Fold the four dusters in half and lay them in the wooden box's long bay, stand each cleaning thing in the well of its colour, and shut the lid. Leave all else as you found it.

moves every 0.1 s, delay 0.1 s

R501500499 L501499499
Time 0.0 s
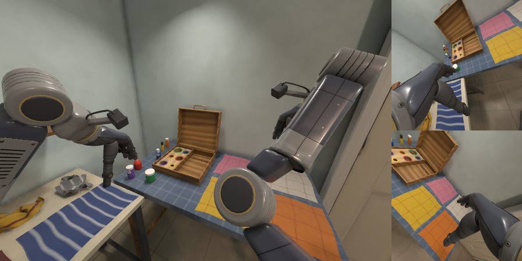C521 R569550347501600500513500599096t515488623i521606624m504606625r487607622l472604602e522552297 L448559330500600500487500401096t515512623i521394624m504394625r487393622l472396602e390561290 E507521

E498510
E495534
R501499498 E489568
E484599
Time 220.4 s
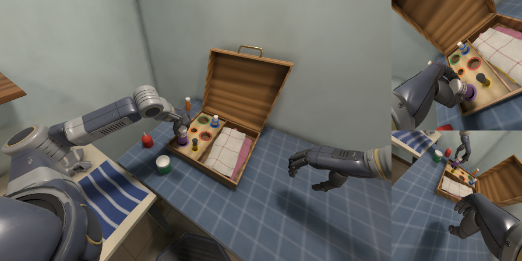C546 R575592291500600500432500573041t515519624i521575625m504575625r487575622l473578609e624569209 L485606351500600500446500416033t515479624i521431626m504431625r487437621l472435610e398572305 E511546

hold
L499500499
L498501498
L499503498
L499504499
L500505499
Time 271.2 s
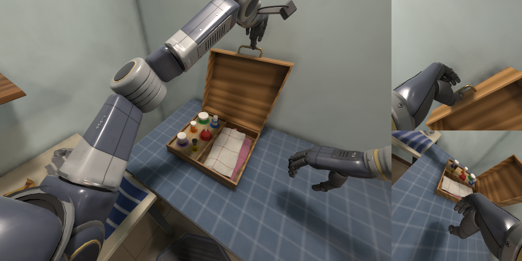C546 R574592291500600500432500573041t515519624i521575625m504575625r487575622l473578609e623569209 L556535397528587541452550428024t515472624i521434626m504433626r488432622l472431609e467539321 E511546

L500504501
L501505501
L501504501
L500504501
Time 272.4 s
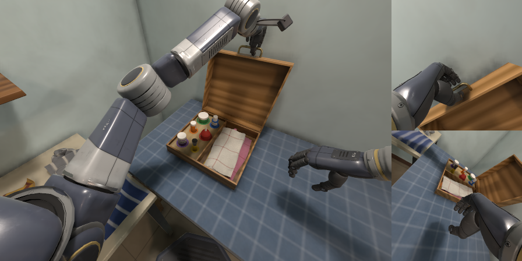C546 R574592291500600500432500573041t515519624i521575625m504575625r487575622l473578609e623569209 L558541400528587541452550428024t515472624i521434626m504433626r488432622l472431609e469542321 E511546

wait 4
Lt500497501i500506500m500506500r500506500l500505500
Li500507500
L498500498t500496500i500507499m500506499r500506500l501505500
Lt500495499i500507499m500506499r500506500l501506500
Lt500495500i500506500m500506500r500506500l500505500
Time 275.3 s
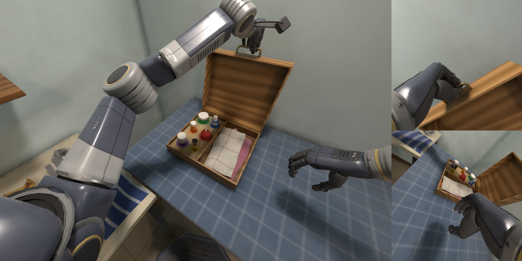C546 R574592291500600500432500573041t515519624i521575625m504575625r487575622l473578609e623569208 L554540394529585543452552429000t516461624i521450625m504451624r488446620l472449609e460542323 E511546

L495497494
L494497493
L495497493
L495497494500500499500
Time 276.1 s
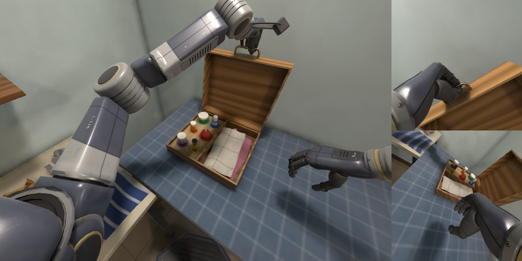C546 R574592291500600500432500573041t515519624i521575625m504575625r487575622l473578609e623569208 L551539390530584545454554430000t515461624i520450625m504451624r488446620l472449609e455542324 E511546

L495497494
L495498493
L495498493500500498500m500503499l503503499
L495498494
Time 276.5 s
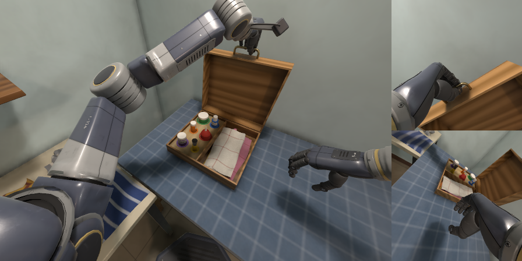C546 R574592291500600500432500573041t515519624i521575625m504575625r487575622l473578609e623569208 L550539388530584545453554430000t515460624i520450625m504451624r488446620l472449609e453542324 E511546

L495498494
L495498494
L495498494e494498499
L495498494500500498500
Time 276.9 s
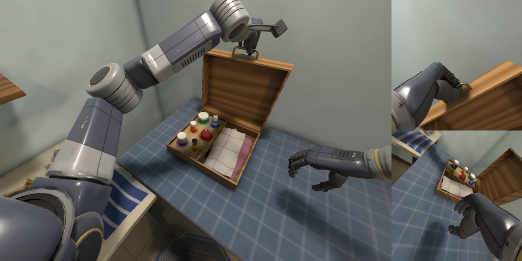C546 R574592291500600500432500573041t515519624i521575625m504575625r487575622l473578609e623569208 L549539386531583546454555430000t515461624i520450625m504452625r488446620l472449609e450542324 E511546

L495498494
L495498494
L496498495
hold
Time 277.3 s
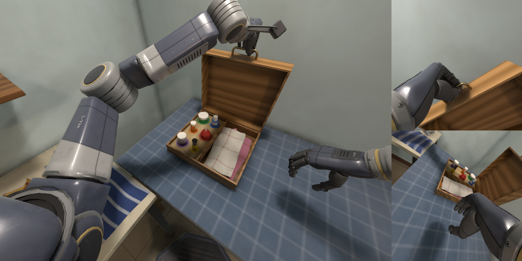C546 R574592291500600500432500573041t515519624i521575625m504575625r487575622l473578609e623568208 L547539384531583546454556431000t515461624i520450625m504452625r488446620l472449609e448542324 E511546

hold
L498498498
L496498495500500498500
L494499492t505471486m500502499l501502499
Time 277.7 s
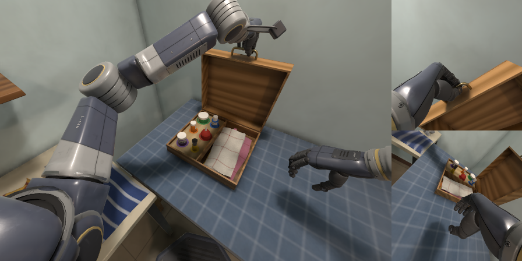C546 R574592291500600500432500573041t515519624i521575625m504575625r487575622l473578609e623568208 L547539383532583547454556431000t515461624i520450625m504452625r488446620l472449609e447542324 E511546

L492499489500500498500
L490499487501500498500
L489500485
L489500484501500498500
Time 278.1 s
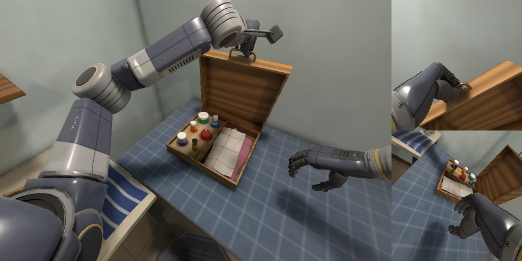C546 R574592291500600500432500573041t515519624i521575625m504575625r487575622l473578609e623569208 L543539378533581548455558432000t515460624i520450625m504452625r488447620l472449609e442543324 E511546

L488501484e485499498
L488501483500500498500
L488502483501500498500
L489502484501500498500
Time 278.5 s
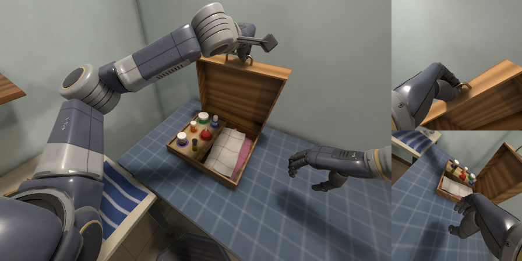C546 R574592291500600500432500573041t515519624i521575625m504575625r487575622l473578609e623569209 L540540372534580550456560434000t515460624i520450625m504452625r488447620l472449609e437543324 E511546

L489502484500500498500
L489503484500500498500
L489503484501500498500
L489504484501500498500
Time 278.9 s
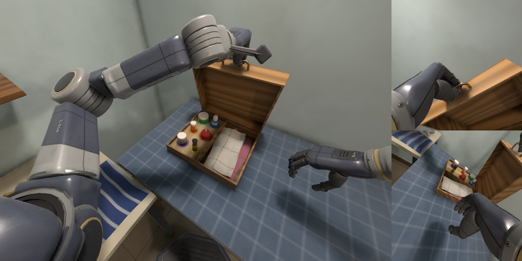C546 R575592291500600500432500573041t515519624i521575625m504575625r487575622l473578609e624569209 L535542365535578553457563435000t515460624i519450625m504452625r488447620l472449609e431545323 E511546

L489504484501500498500e488503497
L489505484500500498500e488503497
L489505485500500498500e487504497
L489505485501501498500
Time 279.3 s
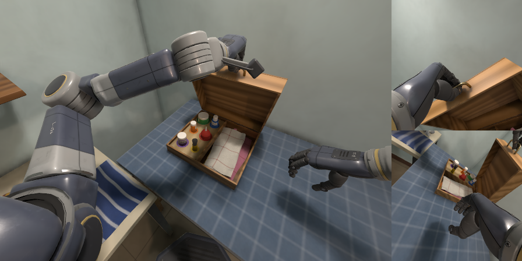C546 R575592291500600500432500573041t515519624i521575625m504575625r487575622l473578609e624569209 L531544359536576554458565437000t515461624i519450625m504452625r488447620l472449609e427546322 E511546

L490505486501500498500
L491505487500500498500
L492504489
L494503492500500498500
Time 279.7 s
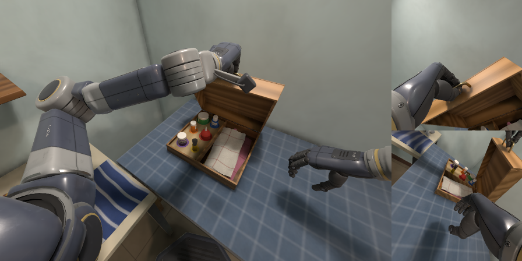C546 R575592291500600500432500573041t515519624i521575625m504575625r487575622l473578609e624569209 L527546354537574556459567438000t516461624i519450625m504452625r488447620l472449609e422548321 E511546

L497501495
hold
L499499499499501499500
hold
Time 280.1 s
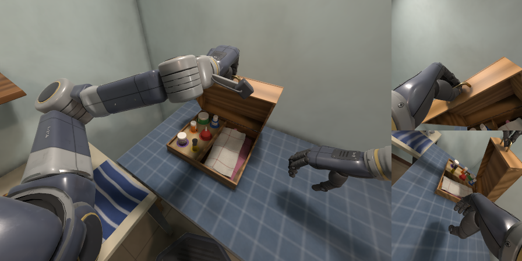C546 R575592291500600500432500573041t515519624i521575625m504575625r487575622l473578609e624569209 L527547353538574556459568439000t516461624i519450625m504452625r488447620l472449609e421549320 E511546

hold
hold
Li500516493m501500500r499501500l500502500
hold
L499500499
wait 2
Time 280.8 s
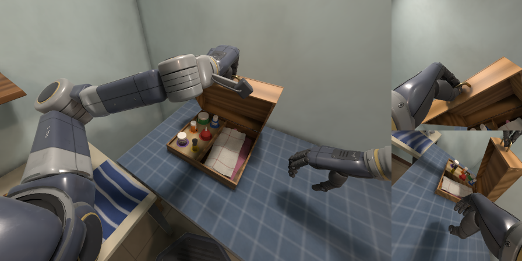C546 R575592291500600500432500573041t515519624i521575625m504575625r487575622l473578609e624569209 L527547353538574556459568439000t516461624i519450625m505452625r487447621l472449609e421549321 E511546

L499500500
L500500501 B499500500
L501500503t503471486m500506496r500501499l500503499 B497501500
L501500504 B495501500
L501500505 B493501500
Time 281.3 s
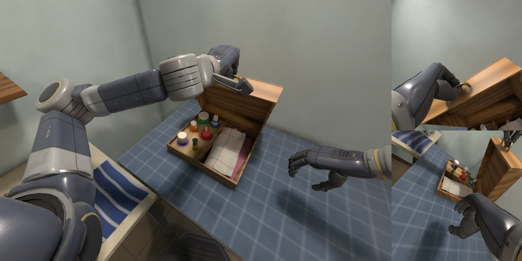C546 R575592291500600500432500573041t515519624i521575625m504575625r487575622l473578609e624569209 L527547354538574556459568439000t515461624i519450625m504453624r487447620l472449609e422550321 E511546

L502500507 B492501500
L503499508 B491502500
L503499510e503500501 B489502500
L504500511 B488502500
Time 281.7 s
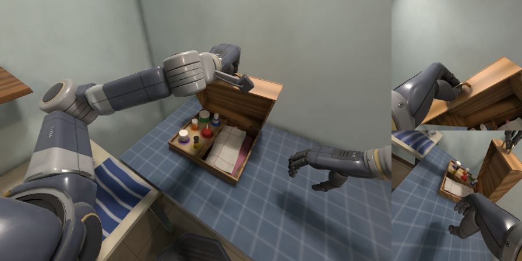C546 R575592291500600500432500573041t515519624i521575625m504575625r487575622l473578609e624569209 L529547357538574556459567439000t515461624i519451625m504453623r487447620l472449609e423550322 E511546

L504500511 B487503500
L504500512 B487503500
L504500514 B486503500
L505500515 B485503500
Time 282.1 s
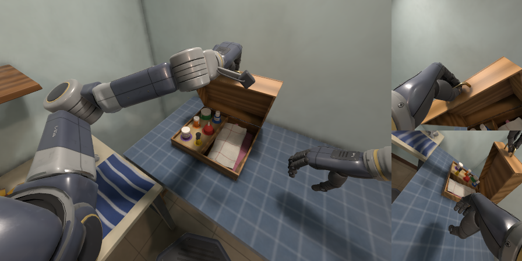C546 R575592291500600500432500573041t515519624i521575625m504575625r487575622l473578609e624569209 L531547363538574556459568439000t515461624i519451625m504453623r487448620l472449609e425551323 E511546

L505500515m500503498 B484503500
L504500515e507501502 B484503500
L505500515e507500502 B484503500
L505500515e507501502 B484503499
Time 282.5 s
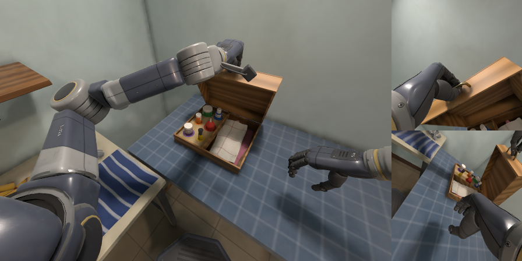C546 R575592291500600500432500573041t515519624i521575625m504575625r487575622l473578609e624569210 L534547370538574556459567439000t515461624i519451625m504453623r487448620l472449609e428551324 E511546

L504500515 B484503499
L505500514 B485503500
L505500514i500515493r500500501l500504499 B486503500
L505500513 B486503500
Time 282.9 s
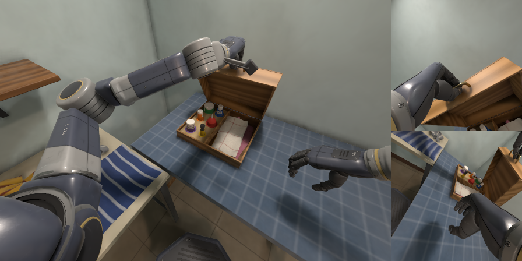C546 R575592291500600500432500573041t515519624i521575625m504575625r487575622l473578609e624569209 L537547377538574556459567439000t515460624i520451625m504453623r487447620l472449609e431551324 E511546

L504500513t503471486r501501500l499504499 B486503500
L503500511 B487502500
L503500510i499513494m501502499r501502499 B489502500
L503500509 B491502500
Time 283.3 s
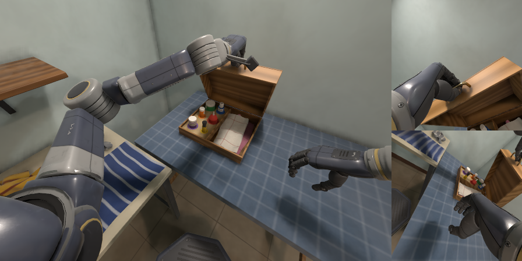C546 R575592291500600500432500573041t515519624i521575625m504575625r487575622l473578609e624569209 L539547382538574556459567439000t515460624i520451625m504453623r488448620l471449610e434551325 E511546

L502500508e505498501 B492502500
L501500507m500504497r500500501 B493501500
L501500505i500514494 B494501500
L501500504m500504498r500501500l500505499 B496501500
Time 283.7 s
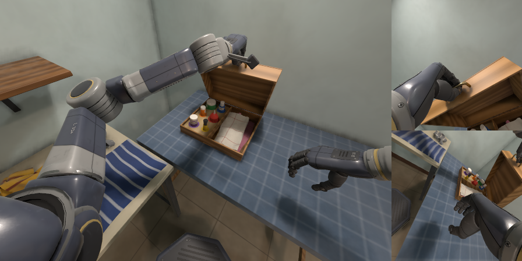C546 R575592291500600500432500573041t515519624i521575625m504575625r487575622l473578609e624569209 L540547385538574556459568439000t515460624i520451625m504453623r488448621l471448610e435551325 E511546

Lt502471486r500502499 B497501500
Li502517492
Ll500505498
L498499500i501516493
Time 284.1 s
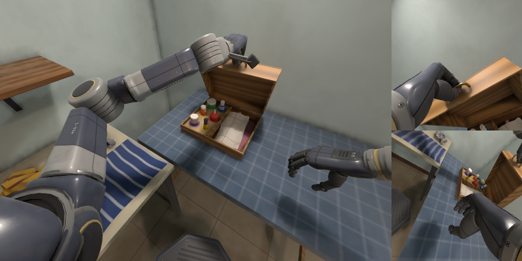C546 R575592291500600500432500573041t515519624i521575625m504575625r487575622l473578609e624569209 L540547386538574556459567439000t514460624i519451625m504454623r488449620l471448610e436551325 E511546

Li499512495
Li499510496l500505498
Li499512494
L498499500t503472486i501515493
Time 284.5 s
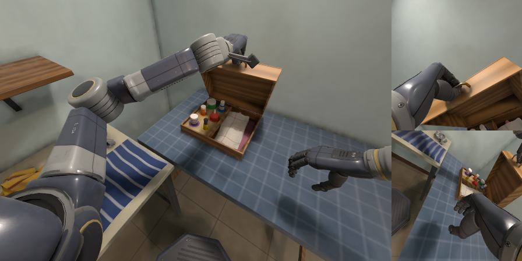C546 R574592291500600500432500573041t515519624i521575625m504575625r487575622l473578609e623569209 L540547386538574556459567439000t514460624i520451625m504454623r488450620l471448610e436551325 E511546

Li499513494
Ll501506498
Li501513494
L498499498499500499500i501514494
L496501496
L494502493500500498500t504472487i501516493l504506498
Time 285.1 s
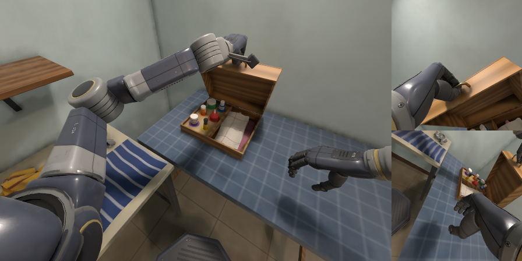C546 R574592291500600500432500573041t515519624i521575625m504575625r487575622l473578609e623569209 L540548385538574556458567439000t514460624i519451625m504454623r488450620l471448610e435551325 E511546

L492504490
L491506488500500497500
L490508486501500497500
L490509485t504472487r500501500
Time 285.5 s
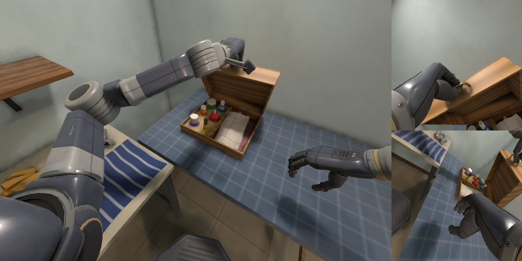C546 R574592291500600500432500573041t515519624i521575625m504575625r487575622l473578609e623569209 L537550381539572557459569440000t515461624i521451625m504454623r488450620l472449610e430555324 E511546

L490509485501499498500
L490510486e488510497
L490510486501500498500e489509497
L490511486
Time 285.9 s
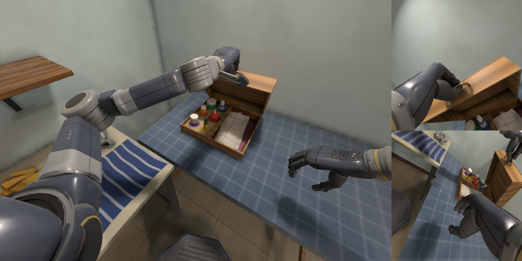C546 R574592291500600500432500573041t515519624i521575625m504575625r487575622l473578609e624569209 L533555375540570559461571442000t515461624i520452625m504454623r488450620l472449610e426559323 E511546

L491511486500500498500
L491511486501499498500t505472486r500501500l504506497
L491512487
L491512487500500498500
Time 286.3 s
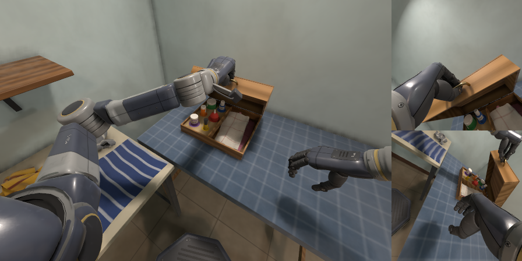C546 R575592291500600500432500573041t515519624i521575625m504575625r487575622l473578609e624569208 L530559370541569560462573443000t515461624i520452625m504454623r488450621l473449610e423564322 E511546

L491512487501500498500r500502499l503504498e492512495
L492513487501500498500
L492513487500500498500
L492513488501500498500
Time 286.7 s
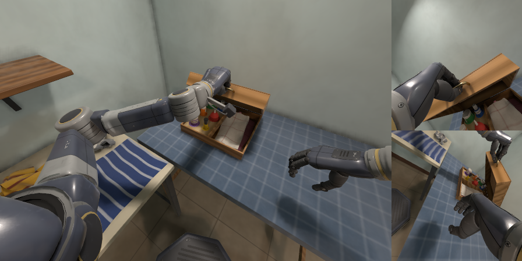C546 R575592291500600500432500573041t515519624i521575625m504575625r487575622l473578609e624568209 L526566365542567562463575445000t516461624i520452625m504455623r488451620l474449609e418572319 E511546

L492513488501500498500
L492513488501499498500
L493514488t505472487i499516492r500501500l501504498
L493514488501500498500
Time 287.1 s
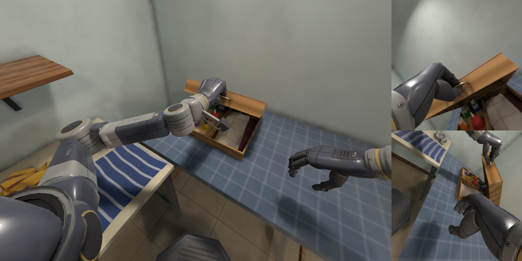C546 R575592291500600500432500573041t515519624i521575625m504575625r487575622l473578609e624568208 L524572360543564564465577446000t516461624i520452625m504455623r488451620l474449609e415580315 E511546

L493514489e492517489
L493514489501500498500m500503498l501503499e492514489
L493515490r501502500e493516489
L493515490500500498500e494518488
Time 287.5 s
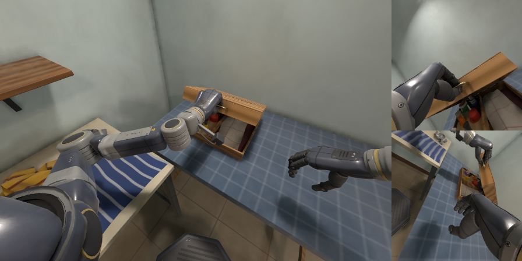C546 R574593291500600500432500573041t515519624i521575625m504575625r487575622l473578609e623569208 L521580356544562565466578448000t515461624i520452625m504455623r488452621l473449609e412588310 E511546

L494515491501500498500
L495513492r500502499
L495510493
L496507494500500499500l500504498
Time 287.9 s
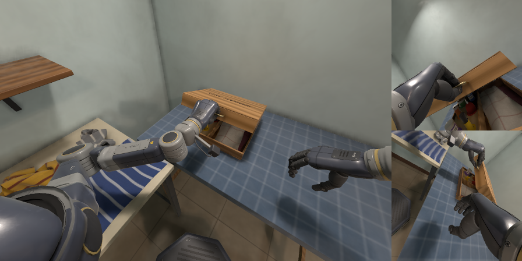C546 R575592291500600500432500573041t515519624i521575625m504575625r487575622l473578609e624569208 L519585354545560566467580450000t515461624i520452625m504455623r488453621l473448609e410594306 E511546

hold
hold
L498498498l501503499
L498500497
